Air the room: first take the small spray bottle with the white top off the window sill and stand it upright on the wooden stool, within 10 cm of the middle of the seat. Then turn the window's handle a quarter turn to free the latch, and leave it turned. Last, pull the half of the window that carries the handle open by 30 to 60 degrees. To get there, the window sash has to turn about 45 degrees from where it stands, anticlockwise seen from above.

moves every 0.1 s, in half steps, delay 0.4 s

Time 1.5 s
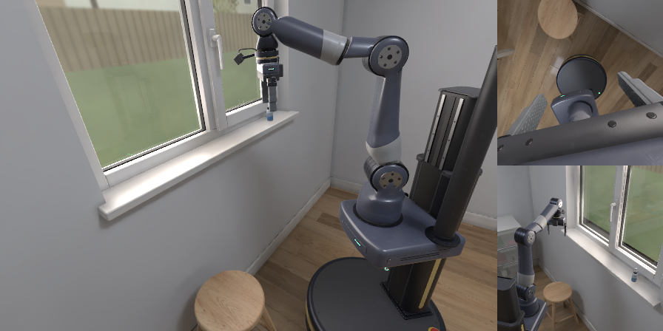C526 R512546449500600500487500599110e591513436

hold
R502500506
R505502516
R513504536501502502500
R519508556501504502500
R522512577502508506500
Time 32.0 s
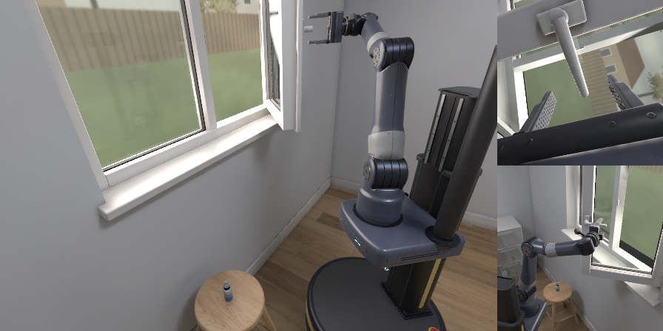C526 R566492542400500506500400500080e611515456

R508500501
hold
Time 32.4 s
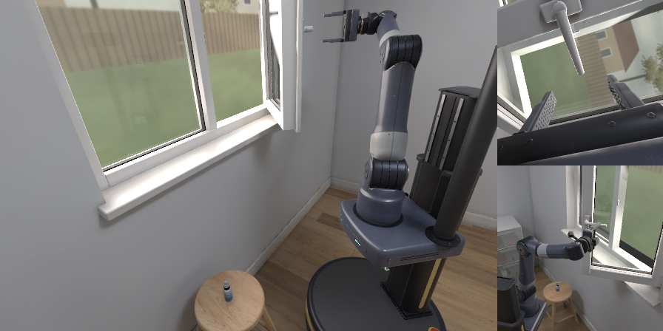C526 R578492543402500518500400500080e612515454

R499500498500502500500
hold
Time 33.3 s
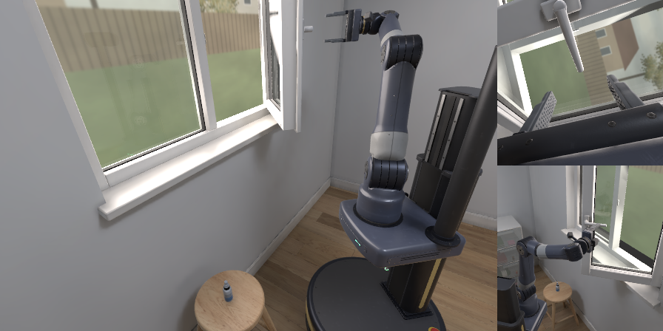C526 R578492543402500519500400500080e612515453

hold
hold
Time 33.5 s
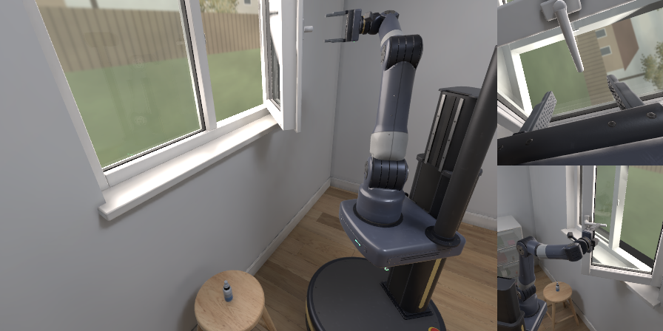C526 R578492543402500519500400500080e612515453

hold
hold
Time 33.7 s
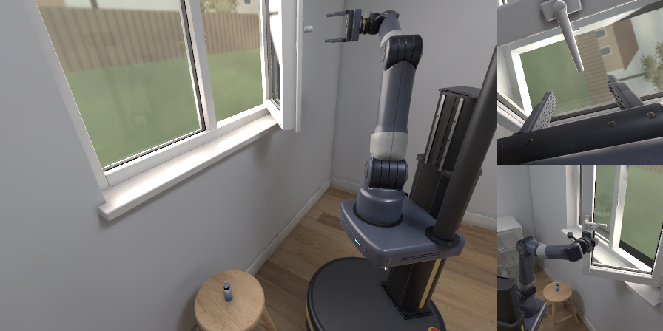C526 R578492543402500518500400500080e612515453

hold
hold
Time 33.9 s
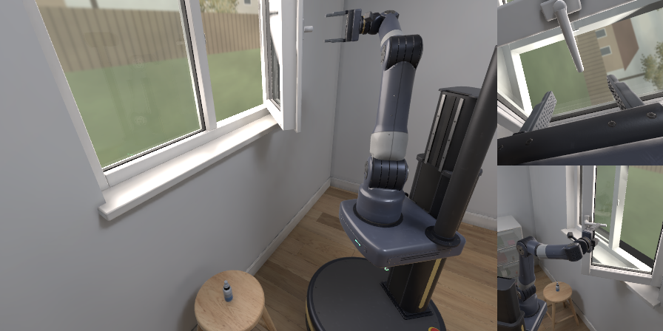C526 R578492543402500518500400500080e612515453

done
